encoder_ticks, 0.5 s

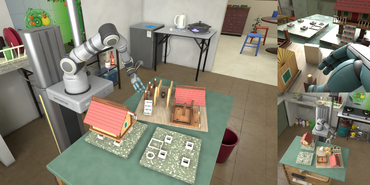R joints -21 50 50 119 92 -91 35, 354 250 88, 67 17 -73, 24 -97 0, 31, tips 13 17 104, 18 61 105, 4 61 105. Torso joints 582. Base. Camera 839 -556 641, -46 72 -52, 84 54 -1
1807,2615,2618,3401,3090,1011,2448,31,13,17,104,18,61,105,4,61,105,582,0,0,2048

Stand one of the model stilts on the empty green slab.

1791,2668,2575,3358,3047,1028,2448,15,14,30,102,18,51,104,4,55,104,582,0,0,2048
